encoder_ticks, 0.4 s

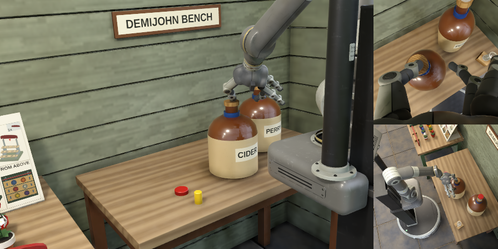R joints -52 -12 -37 145 113 -36 25, 497 -18 282, 60 -26 -76, -46 -88 -6, 62, tips 0 -43 175, 30 124 157, 0 42 178, -30 125 157. Torso joints 671. Camera -586 755 612, 86 -42 -30, -46 -89 -6
1460,1910,1623,3701,3333,1641,2332,62,0,-43,175,30,124,157,0,42,178,-30,125,157,671

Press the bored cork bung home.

1452,1922,1626,3686,3396,1610,2269,67,0,-48,177,30,125,157,0,43,178,-30,125,157,669
